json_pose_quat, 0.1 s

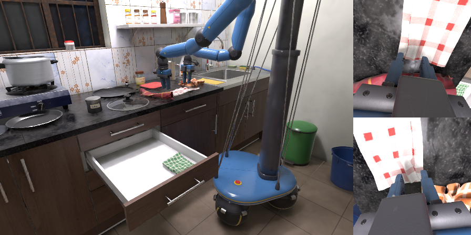R 471 -225 851, 6 9 -99, 84 -54 0, 35. L 583 -50 850, -6 -9 -99, -84 54 0, 35. Base. Camera 215 1294 1182, 20 -91 -37, -98 -21 -4
{"right": {"position": [0.471, -0.225, 0.851], "rotation": [0.028, -0.876, -0.478, -0.047], "gripper": 0.035}, "left": {"position": [0.583, -0.050, 0.850], "rotation": [0.047, 0.479, -0.876, 0.024], "gripper": 0.035}, "base": [0.000, 0.000, 0.000]}

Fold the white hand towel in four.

{"right": {"position": [0.470, -0.224, 0.863], "rotation": [0.031, -0.876, -0.478, -0.054]}, "left": {"position": [0.581, -0.048, 0.863], "rotation": [0.052, 0.479, -0.876, 0.025]}}
